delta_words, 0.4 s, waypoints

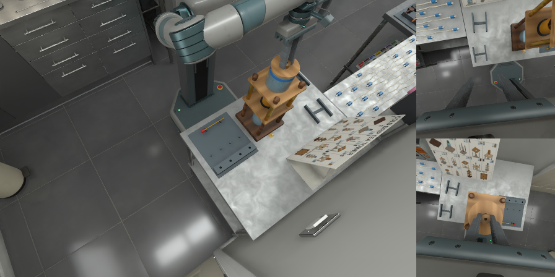R 297 652 575, 10 98 -14, -83 0 -56, 27. L 469 727 867, 0 100 0, -83 0 -56, 73. Base. Camera 1901, 2 92 39, 100 -2 0

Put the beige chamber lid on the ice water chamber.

R down 7 tipaway 0 close 10 L right 0 B500500500
